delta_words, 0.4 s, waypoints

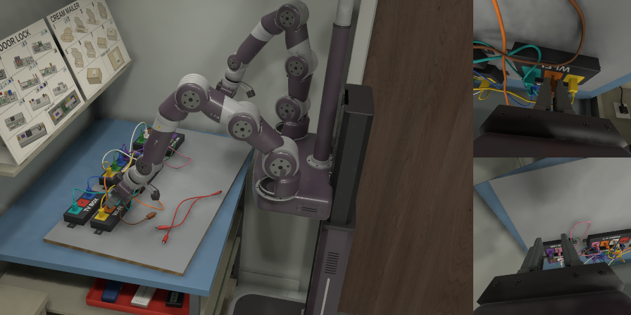R -11 866 1798, -24 97 7, -27 0 -96, 36. L -348 998 1370, -59 79 17, -27 0 -96, 11. Base. Camera 1074, 3 51 86, 100 -6 0

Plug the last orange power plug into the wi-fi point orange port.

R right 0 tipaway 0 L right 1 down 7 tipaway 0 close 11 B500500500
